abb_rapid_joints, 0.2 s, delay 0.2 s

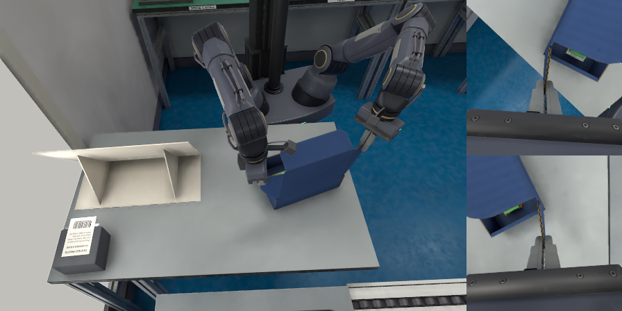R joints -1 28 0 63 -11 86 -72, 545 -259 185, 5 17 -98, 96 -29 -1, 2. L joints 3 38 46 71 -37 86 -23, 519 66 183, 7 -16 -98, -90 -44 1, 2. Torso joints 431. Base. Camera 946 -422 891, -58 13 -81, 26 96 -4
T_ROB_R: MoveAbsJ [-0.5,28.4,0.2,63.0,-10.6,86.1,-72.1], vmax, fine, tool0;
T_ROB_R: g_MoveTo 2.0;
T_ROB_L: MoveAbsJ [3.5,37.7,46.2,71.3,-37.5,85.6,-23.2], vmax, fine, tool0;
T_ROB_L: g_MoveTo 2.0;
Set_torso [430.8];
Set_base [0.0,0.0,0.0];

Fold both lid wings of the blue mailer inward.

T_ROB_R: MoveAbsJ [-7.6,19.0,-4.8,78.7,-12.3,74.2,-39.3], vmax, fine, tool0;
T_ROB_R: g_MoveTo 3.4;
T_ROB_L: MoveAbsJ [-2.3,31.8,41.3,80.9,-38.7,78.8,12.6], vmax, fine, tool0;
T_ROB_L: g_MoveTo 3.3;
Set_torso [429.7];
Set_base [0.0,0.1,0.0];
